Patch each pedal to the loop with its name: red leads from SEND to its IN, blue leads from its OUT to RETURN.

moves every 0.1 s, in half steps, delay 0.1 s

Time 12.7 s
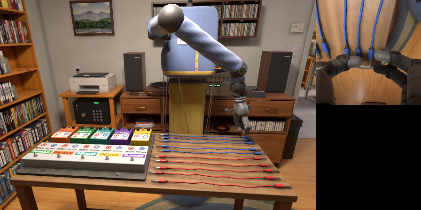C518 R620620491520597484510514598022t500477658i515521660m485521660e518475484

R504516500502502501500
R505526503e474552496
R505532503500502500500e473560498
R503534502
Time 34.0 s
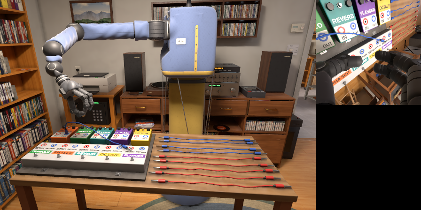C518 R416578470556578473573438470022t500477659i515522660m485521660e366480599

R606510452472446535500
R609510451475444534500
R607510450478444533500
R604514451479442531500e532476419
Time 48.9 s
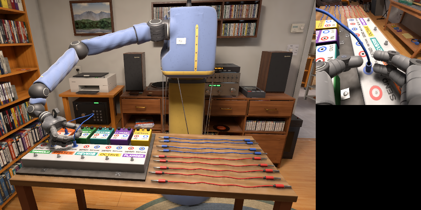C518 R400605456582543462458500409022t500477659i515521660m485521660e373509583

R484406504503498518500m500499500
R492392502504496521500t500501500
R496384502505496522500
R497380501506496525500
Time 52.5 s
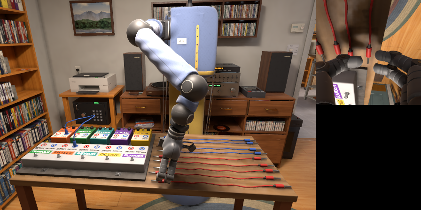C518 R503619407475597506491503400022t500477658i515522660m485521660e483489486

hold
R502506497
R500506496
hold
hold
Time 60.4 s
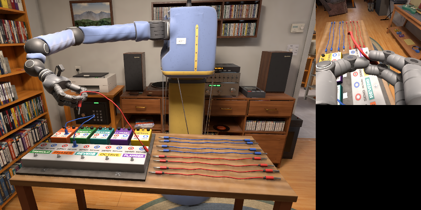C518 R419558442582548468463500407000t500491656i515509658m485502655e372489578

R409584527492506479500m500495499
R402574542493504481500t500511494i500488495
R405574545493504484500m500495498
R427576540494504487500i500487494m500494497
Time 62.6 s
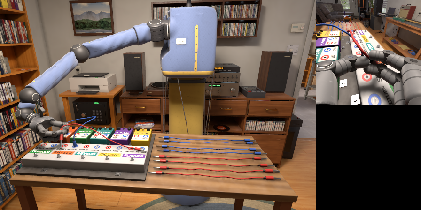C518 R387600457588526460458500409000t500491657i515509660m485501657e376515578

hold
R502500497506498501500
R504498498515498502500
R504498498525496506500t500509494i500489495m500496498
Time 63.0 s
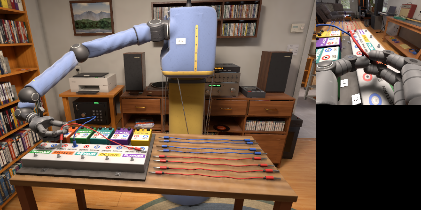C518 R387600457588526461459502409000t500491657i515509660m485501657e376514577

R504498498531496507500t500509495i500490495m500497498e501452471
R505494496535498507500i500489495m500496498
R504496500537498508500m500497498
R504496498536498510500t500510494m500496498
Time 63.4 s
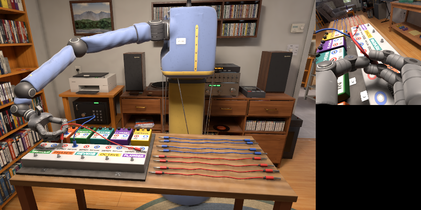C518 R388599457587538470460523411000t500491658i515509660m485501657e377505570

R504498498536498510500t500512492i500487493m500494497
R505500496538500511500t500513491i500486492m500493496
R504500498533500511500
R505502499527500509500
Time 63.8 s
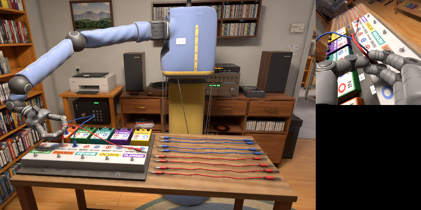C518 R388599458585549480458540419000t500491658i515509660m485501657e381496559

R504502498521500508500
Rt500512492i500487493m500495497
R504502498t500510494i500489494m500497498
Rt500506496i500491496m500499500
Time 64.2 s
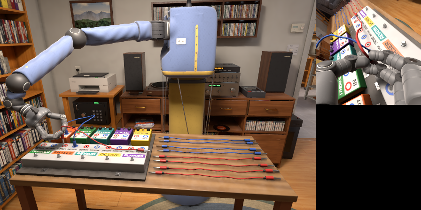C518 R388599458582555488455550426000t500491658i515509660m485500657e384492552

Rt500505497i500492497m500500501
hold
hold
R504508498
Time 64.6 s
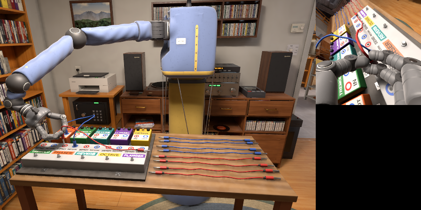C518 R388599458582555488456550426000t500491658i515509661m485501658e384492551

R504512500
R504514500
R503512499
R504514498
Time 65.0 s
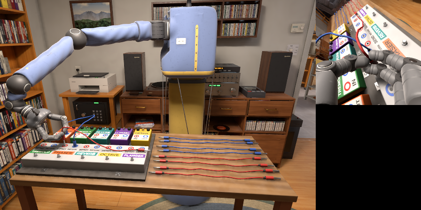C518 R388601458582555488456550425000t500491658i515509661m485501658e385493551

R503514499
R501516498
R499518497t500507496i500491496m500498499
R499520497t500506496i500492496m500499499
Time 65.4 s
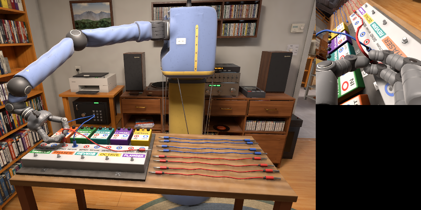C518 R388603458582555488456550425000t500491658i515509661m485501658e385494551

R499520497
R501516498t500507496i500491496m500498499
Rt500509495i500490495m500497498
Rt500510494i500489494m500496498
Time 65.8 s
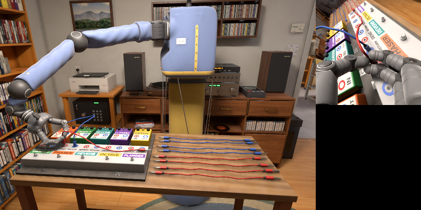C518 R388606458582555488456550425000t500491658i515509661m485501658e386497549

Rt500511493i500488494m500495497
Rt500512492i500488493
Rt500506495i500493495m500501499
R501506498t500496499i500503498m500511502
Rt500489501i500510500m500518503
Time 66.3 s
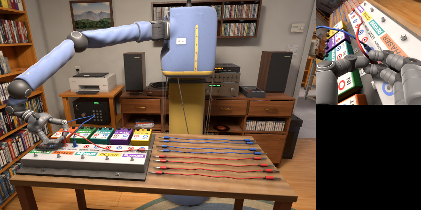C518 R388606458582555488456550425000t500491658i515509661m485501657e386497549

Rt500488502i500511500m500517503
Rt500491501i500510501m500517504
Rt500497500i500508501m500512503
Ri500503501m500509502
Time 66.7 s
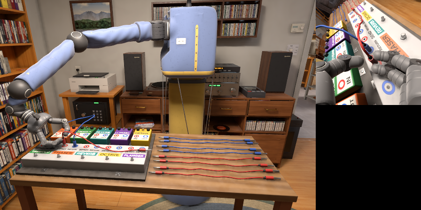C518 R388606458582555488456550425018t500479659i515520660m485519659e386497549

Ri500499500
Rm500503501
R501502498m500501501
R499502497495498501500i500499500m500499500
R500502496487498499500m500498500
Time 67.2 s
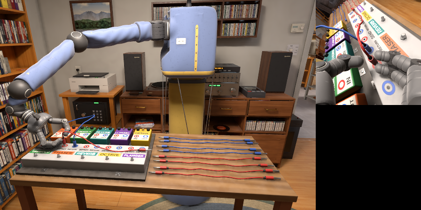C518 R388606458582555488456550425021t500479658i515520660m485525661e386497549

R503502495478496498500m500496499
R503500495469494498500m500496499
R506498494464492497500
R506498494463492499500
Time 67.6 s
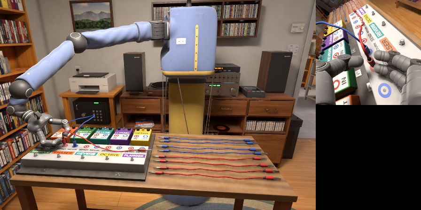C518 R388606457583553482459538417019t500479659i515520660m485522660e383498555

R507496492463494499500m500499500
R506496494462496501500
R505496496467496501500
R504496498472498500500
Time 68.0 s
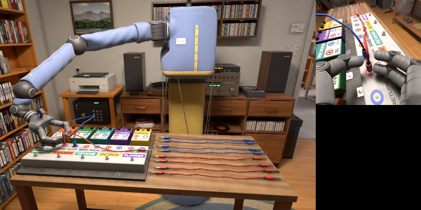C518 R389604456584547473464513408018t500479659i515520660m485520660e379502565

R505500496484500500500
R501504498493500500500
R502502497
hold
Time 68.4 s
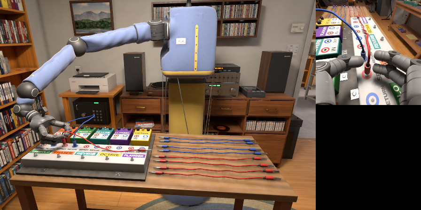C518 R389603456585543468465500406018t500479659i515520660m485520660e377504570

Rt500504500i500496500m500496500
Ri500495500m500495500
Rt500504500i500495500m500495500
Rt500504500i500495500m500495500
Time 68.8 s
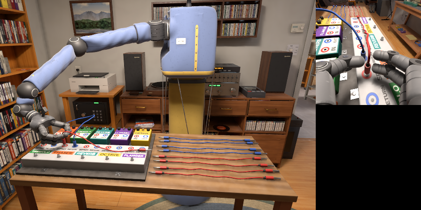C518 R389603456585543468465500406013t500482659i515517660m485517660e376504571

Ri500495500m500495500
Rt500503500i500495500m500495500
Rt500499500i500495500m500500499
Ri500495500m500501499
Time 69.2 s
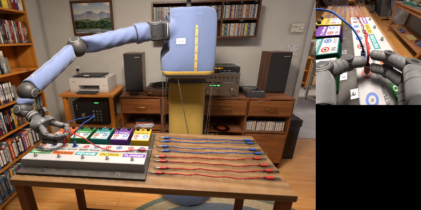C518 R389603456585543468465500406005t500485659i515511660m485513661e376504571

Ri500495500
Ri500495500
Rt500504498i500497498m500497499
Rt500512493i500492494m500491495
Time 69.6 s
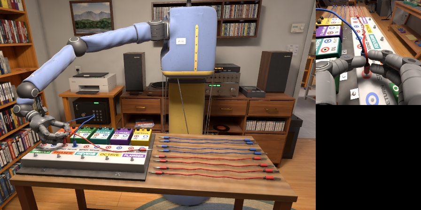C518 R389603456585543468465500406004t500484659i515507661m485514660e376504571

Rt500519489i500487491m500485492
hold
Rt500517489i500487492m500484491
R503504499t500518489i500486492m500483491
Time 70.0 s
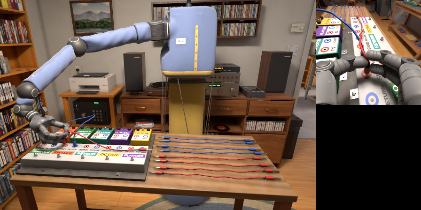C518 R389603456585543468465500406000t500488657i515504658m485513660e376504571

R503506499
R504508500m500482491
R504512500503500499500t500518488
R505518503
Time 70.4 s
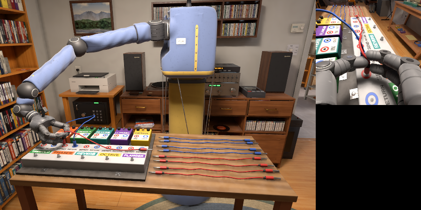C518 R389603456584543468465499406000t500489657i515503658m485514660e376504571

R507524504
R507528504m500481490
R505528503
R506528501
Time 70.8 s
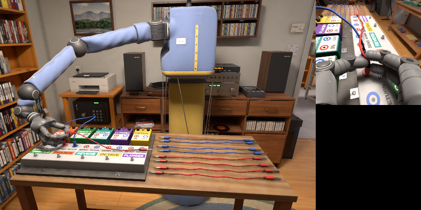C518 R389606456584543468465499406000t500489657i515503658m485514660e377506570

R508530502
hold
R506526501t500517489
hold
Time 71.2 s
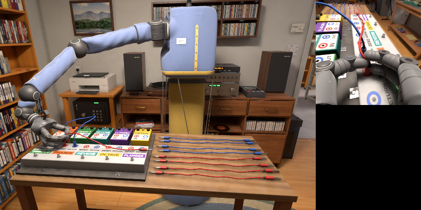C518 R390607456584543468465499406000t500489656i515501657m485514660e377507570

hold
R506520501t500515491i500492495m500483492
R506514501t500504497i500503499m500492496
R506508501t500492501i500516502m500503499e493498515
R503502502t500488503i500521503m500507500
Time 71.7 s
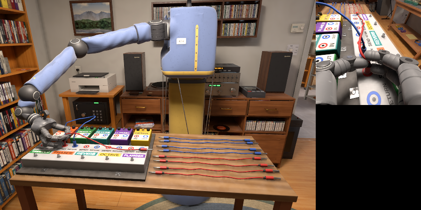C518 R390607456584544468465499406000t500489656i515501657m485515660e377507570

R492494505t500487504i500521504m500507501
R479484508500500500500t500493501m500506501
R472468511493496503500t500498500i500503501m500502501
R474454508486490508500
